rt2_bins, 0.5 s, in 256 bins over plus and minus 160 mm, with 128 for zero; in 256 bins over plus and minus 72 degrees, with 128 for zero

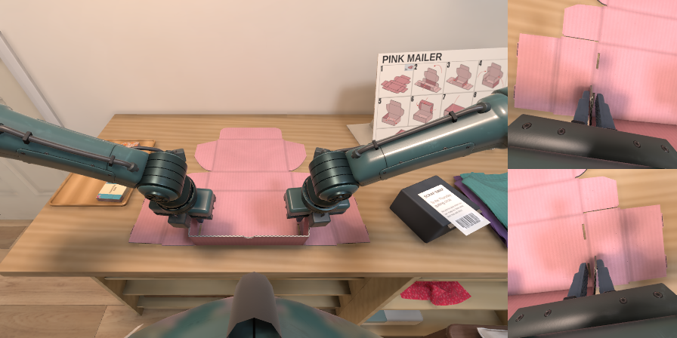R 422 -117 45, 31 1 -95, 9 -100 2, 18. L 419 132 44, 30 -2 -95, -9 -100 -1, 12. Base. Head 0 45. Camera 111 0 503, 71 0 -70, 0 -100 0

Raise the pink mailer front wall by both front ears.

0 123 109 190 124 129 140 103 123 147 191 132 129 116 101 128 128 128 128 128
